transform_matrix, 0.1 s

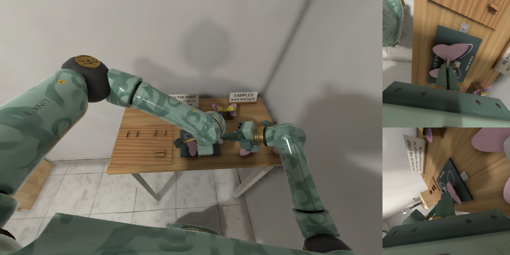R 470 -84 75, 27 78 -57, -19 -53 -82, 0. L 437 6 54, 31 6 -95, 93 18 32, 4. Base. Head 7 53. Camera 140 9 559, 60 7 -80, 12 -99 0
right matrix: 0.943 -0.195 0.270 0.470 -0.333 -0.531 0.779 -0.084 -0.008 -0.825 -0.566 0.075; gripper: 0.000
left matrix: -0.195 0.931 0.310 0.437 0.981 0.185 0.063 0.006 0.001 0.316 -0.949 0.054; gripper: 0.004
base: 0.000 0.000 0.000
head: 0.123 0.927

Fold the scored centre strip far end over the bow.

right gripper: 0.003
left matrix: -0.195 0.931 0.309 0.436 0.981 0.185 0.062 0.006 0.001 0.316 -0.949 0.060
head: 0.121 0.926
